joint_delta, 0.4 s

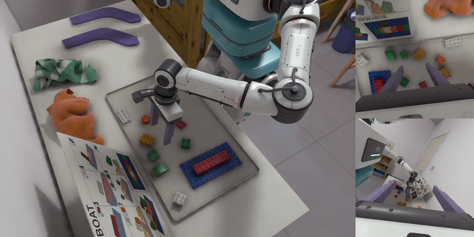R joints 21 26 34 125 -63 98 -47, 347 -194 396, 21 97 -7, 91 -17 38, 128. L joints 76 49 -85 103 -107 81 57, 493 230 71, 15 -1 -99, 4 -100 1, 78. Torso joints 337. Base. Camera 668 667 814, -28 -50 -82, -88 48 0

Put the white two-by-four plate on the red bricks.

R500500500500501500500500 L518298500301533541513500 B500500500
